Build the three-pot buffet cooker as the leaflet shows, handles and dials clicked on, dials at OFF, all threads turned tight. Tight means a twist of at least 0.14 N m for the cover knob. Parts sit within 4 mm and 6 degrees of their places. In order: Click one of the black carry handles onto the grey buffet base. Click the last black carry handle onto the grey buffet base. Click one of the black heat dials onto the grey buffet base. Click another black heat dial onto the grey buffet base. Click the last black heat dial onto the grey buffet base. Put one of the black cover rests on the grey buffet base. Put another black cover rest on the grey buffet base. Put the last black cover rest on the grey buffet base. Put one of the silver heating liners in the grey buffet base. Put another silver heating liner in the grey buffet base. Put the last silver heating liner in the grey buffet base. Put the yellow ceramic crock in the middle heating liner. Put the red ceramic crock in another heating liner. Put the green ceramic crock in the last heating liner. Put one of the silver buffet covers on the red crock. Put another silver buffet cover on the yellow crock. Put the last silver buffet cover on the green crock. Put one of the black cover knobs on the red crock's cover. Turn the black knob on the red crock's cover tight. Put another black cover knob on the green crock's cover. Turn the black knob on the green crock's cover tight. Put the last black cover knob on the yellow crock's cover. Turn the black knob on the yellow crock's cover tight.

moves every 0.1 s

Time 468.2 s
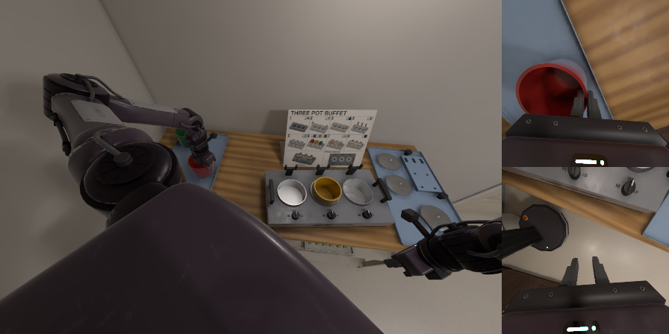C555 R603637259500600500594500534026e618541192 L448671364500600500577500437006e411551323 E547555

hold
hold
L500498498
L500491498
L500483498
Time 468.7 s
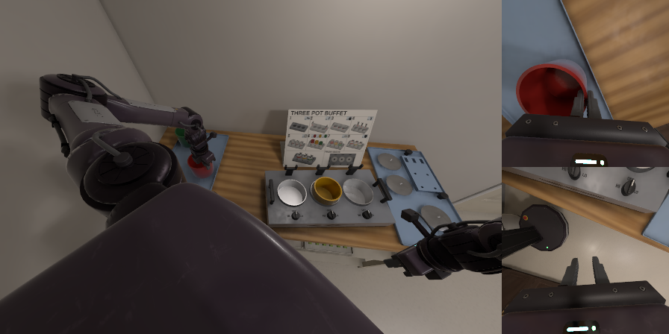C556 R603637259500600500594500534026e618541192 L448669364500600499577499437005e410550321 E547555

L500476499
L500472498
L500477499
L500485499
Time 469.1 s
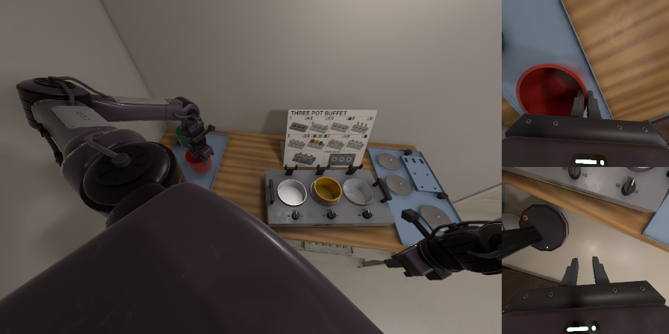C555 R604637259500600500594500534026e618541192 L448659364500600499577499437005e406550317 E547555

L500492499
hold
L500497499501500501500
hold
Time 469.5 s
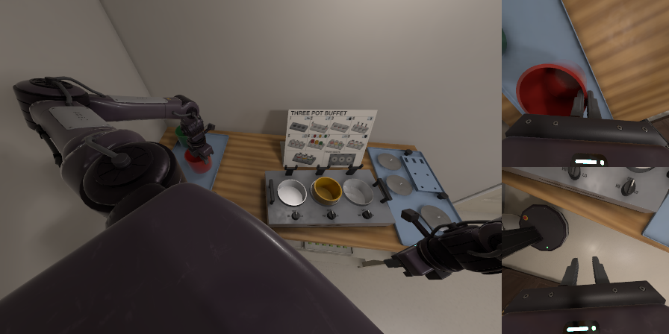C556 R603637259500600500594500534026e618541192 L448658364500600499577499437005e406550316 E547555

hold
L500498498
L500498499501500501500
L505497497
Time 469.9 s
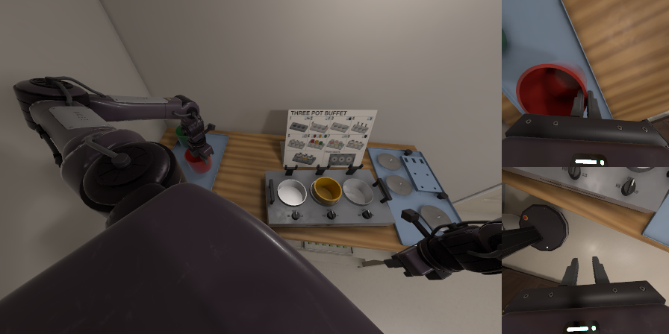C555 R604637259500600500594500534026e618541192 L448658364500600500577500437005e406550316 E547555

L515496493
L528493488
L541490483
L551487479
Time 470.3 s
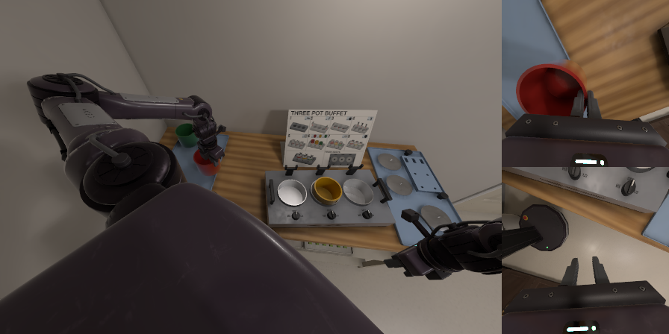C555 R604637259500600500594500534026e618541192 L463656358500600500577500437005e409550320 E547555

L557485477
L558482476
L557479476
L556476477501501500500
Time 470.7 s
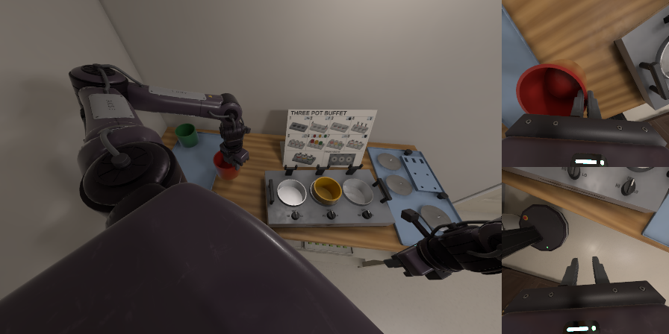C555 R603637259500600500594500534026e617541192 L488648348499600500577500437005e420550331 E547555

Re500500501 L555474477e542495527
L555474476e548492527
L556474477e552491524
Re500501503 L557477476500501500500e558486519
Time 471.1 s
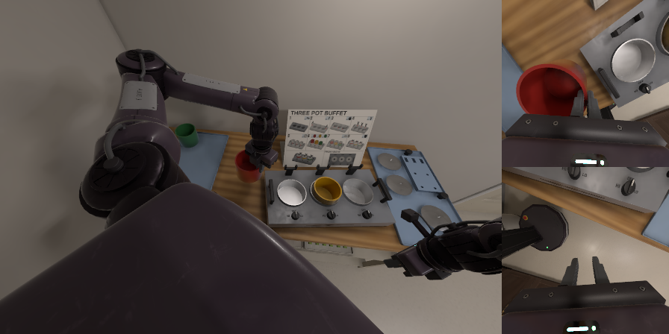C555 R603637259500600500594500534026e617541192 L513637338500600500577500436005e440548342 E547555

L558480476e566476514
L558486476e571472507
L558493476e571479500
L556501476e567494495
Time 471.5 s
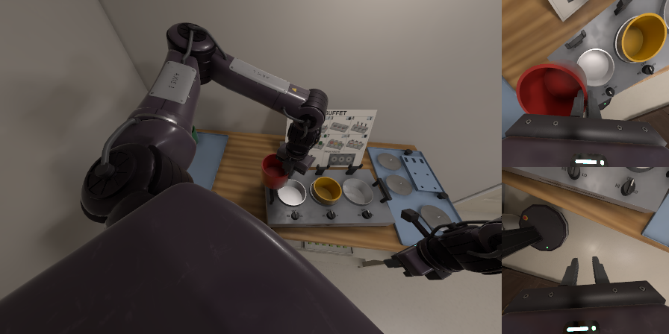C555 R603637259500600500594500534026e617541192 L539634328500600500577500436005e469538345 E547555

L551509478e561505491
L541516482501501500500e551510489
L528522488e536513491
L515522493e522514494
